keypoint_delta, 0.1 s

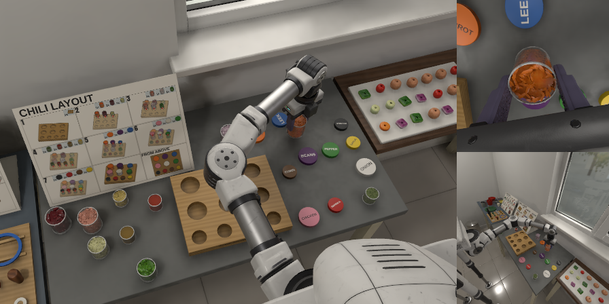R 236 1081 808, 0 100 1, 80 -1 60, 52. Base. Camera 1165, 2 84 54, 100 -3 0

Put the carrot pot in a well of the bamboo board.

R454490471507499503488501495 B500500500
